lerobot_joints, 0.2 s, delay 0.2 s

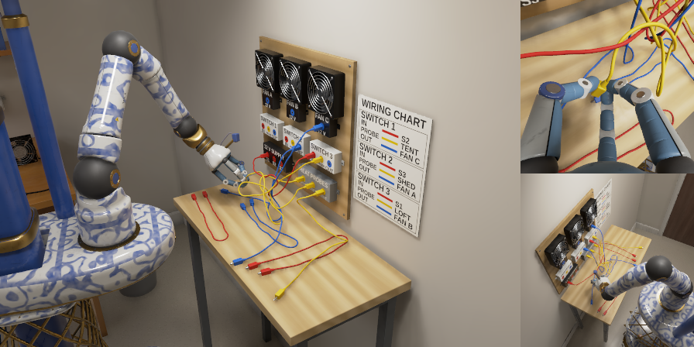R joints -59 30 -15 124 -69 40 -118, 469 173 94, 60 -39 -70, -66 -74 -15, 4, tips 0 -20 145, 5 2 147, -4 2 147. Torso joints 508. Base. Camera 179 -1123 771, 23 87 -44, 96 -28 -4
{"j1.pos": -59.4, "j2.pos": 30.2, "j3.pos": -15.4, "j4.pos": 124.1, "j5.pos": -68.9, "j6.pos": 39.9, "j7.pos": -118.1, "grip.pos": 3, "thumb_x.pos": 0.0, "thumb_y.pos": -20.1, "thumb_z.pos": 145.0, "index_x.pos": 4.9, "index_y.pos": 2.2, "index_z.pos": 146.8, "middle_x.pos": -4.2, "middle_y.pos": 2.2, "middle_z.pos": 147.0, "t1.pos": 508.2, "forward.pos": 0.0, "left.pos": 0.0, "turn_left.pos": 0.0}

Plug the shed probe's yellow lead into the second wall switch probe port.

{"j1.pos": -50.7, "j2.pos": 26.4, "j3.pos": -10.0, "j4.pos": 116.2, "j5.pos": -46.5, "j6.pos": 45.8, "j7.pos": -131.4, "grip.pos": 30, "thumb_x.pos": 0.0, "thumb_y.pos": 10.3, "thumb_z.pos": 126.4, "index_x.pos": -33.4, "index_y.pos": -19.6, "index_z.pos": 104.4, "middle_x.pos": 34.5, "middle_y.pos": -20.0, "middle_z.pos": 103.5, "t1.pos": 508.2, "forward.pos": 0.0, "left.pos": 0.0, "turn_left.pos": 0.0}
